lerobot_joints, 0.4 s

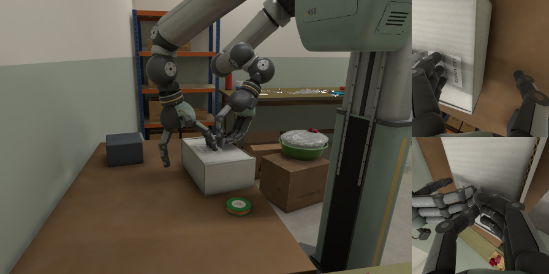R joints 38 34 -74 129 -65 -78 -37, 413 -36 114, 60 20 -78, -79 -2 -61, 0, tips 0 -8 144, 23 4 145, 0 7 148, -23 5 146. L joints 87 -8 -123 56 -67 30 -23, 516 -31 80, -28 -1 -96, 96 2 -28, 118, tips 0 67 145, 23 -69 146, 0 -69 146, -23 -68 146. Torso joints 803. Base. Camera 693 623 340, -31 -90 -30, -95 33 1
{"right_j1.pos": 37.5, "right_j2.pos": 33.6, "right_j3.pos": -74.3, "right_j4.pos": 128.8, "right_j5.pos": -65.4, "right_j6.pos": -78.2, "right_j7.pos": -37.5, "right_grip.pos": 0, "right_thumb_x.pos": 0.0, "right_thumb_y.pos": -8.0, "right_thumb_z.pos": 144.3, "right_index_x.pos": 23.0, "right_index_y.pos": 4.5, "right_index_z.pos": 145.3, "right_middle_x.pos": 0.0, "right_middle_y.pos": 7.5, "right_middle_z.pos": 147.7, "right_ring_x.pos": -23.0, "right_ring_y.pos": 5.4, "right_ring_z.pos": 145.6, "left_j1.pos": 87.2, "left_j2.pos": -8.1, "left_j3.pos": -123.1, "left_j4.pos": 55.6, "left_j5.pos": -66.6, "left_j6.pos": 30.3, "left_j7.pos": -22.7, "left_grip.pos": 94, "left_thumb_x.pos": 0.0, "left_thumb_y.pos": 67.2, "left_thumb_z.pos": 144.9, "left_index_x.pos": 23.0, "left_index_y.pos": -68.7, "left_index_z.pos": 145.7, "left_middle_x.pos": 0.0, "left_middle_y.pos": -68.7, "left_middle_z.pos": 145.8, "left_ring_x.pos": -23.0, "left_ring_y.pos": -68.1, "left_ring_z.pos": 145.9, "t1.pos": 803.2, "forward.pos": 0.0, "left.pos": 0.0, "turn_left.pos": 0.0}

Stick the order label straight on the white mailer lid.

{"right_j1.pos": 37.1, "right_j2.pos": 33.6, "right_j3.pos": -73.7, "right_j4.pos": 128.9, "right_j5.pos": -65.8, "right_j6.pos": -78.2, "right_j7.pos": -37.6, "right_grip.pos": 0, "right_thumb_x.pos": 0.0, "right_thumb_y.pos": -9.4, "right_thumb_z.pos": 143.7, "right_index_x.pos": 23.0, "right_index_y.pos": 4.9, "right_index_z.pos": 145.2, "right_middle_x.pos": 0.0, "right_middle_y.pos": 6.5, "right_middle_z.pos": 147.7, "right_ring_x.pos": -23.0, "right_ring_y.pos": 6.4, "right_ring_z.pos": 145.5, "left_j1.pos": 86.5, "left_j2.pos": -8.0, "left_j3.pos": -123.2, "left_j4.pos": 55.7, "left_j5.pos": -65.8, "left_j6.pos": 28.9, "left_j7.pos": -22.3, "left_grip.pos": 82, "left_thumb_x.pos": 0.0, "left_thumb_y.pos": 67.1, "left_thumb_z.pos": 144.9, "left_index_x.pos": 23.0, "left_index_y.pos": -63.4, "left_index_z.pos": 147.4, "left_middle_x.pos": 0.0, "left_middle_y.pos": -63.3, "left_middle_z.pos": 147.3, "left_ring_x.pos": -23.0, "left_ring_y.pos": -63.7, "left_ring_z.pos": 146.6, "t1.pos": 802.7, "forward.pos": 0.0, "left.pos": -0.1, "turn_left.pos": 0.0}
